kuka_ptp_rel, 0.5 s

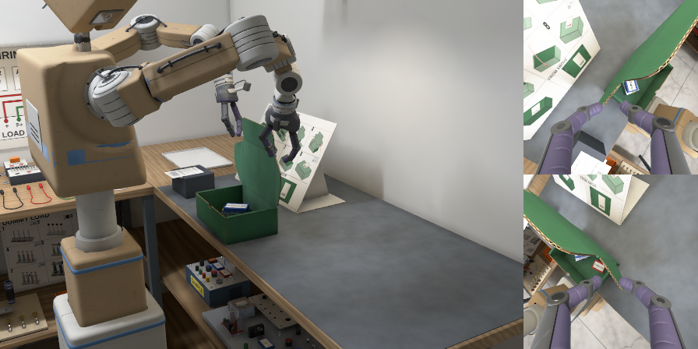R joints 119 35 -120 97 -50 26 -146, 453 -192 242, 10 37 -92, 57 -78 -25, 25, tips 0 -21 146, 0 20 146. L joints 111 20 -111 79 -58 30 -162, 474 111 242, 3 -37 -93, -77 -60 21, 24, tips 0 21 146, 0 -20 146. Torso joints 580. Base. Camera -289 -1464 659, 45 84 -30, 88 -48 -2

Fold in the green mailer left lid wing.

R: PTP_REL {A1 -2.44, A2 0.40, A3 -0.37, A4 0.95, A5 1.43, A6 -2.73, A7 0.01}
R: GRIP(24.9)
L: PTP_REL {A1 -1.59, A2 -0.74, A3 -2.27, A4 -1.72, A5 2.12, A6 0.27, A7 -5.63}
L: GRIP(24.5)
